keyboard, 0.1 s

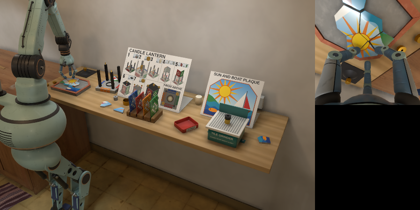R -596 795 1756, 0 100 1, -91 0 41, 40, tips 0 -28 147, 25 14 147, -24 14 147. Base. Camera 848, -1 51 86, 100 2 0

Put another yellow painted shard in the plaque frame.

> d11 r14 s13
